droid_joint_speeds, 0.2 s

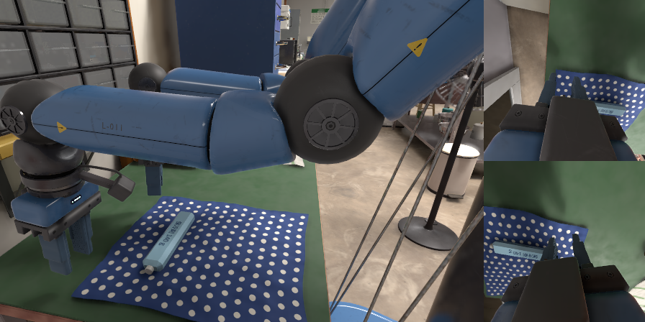R joints -14 26 73 -1 -94 0, 594 -91 832, 9 0 -100, 25 -97 2, 32. L joints -9 32 61 0 -87 -1, 646 129 831, 12 -2 -99, -16 -99 0, 32. Torso joints 691. Base. Camera 367 434 1129, 6 -91 -41, -100 -6 -1

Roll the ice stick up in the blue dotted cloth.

[0.16, 0.08, -0.13, -0.05, 0.12, 0.84, 0.66, 0.00, 0.00, -0.01, 0.00, 0.01, 0.00, 0.66, 0.000, 0.000, 0.000, 0.00]
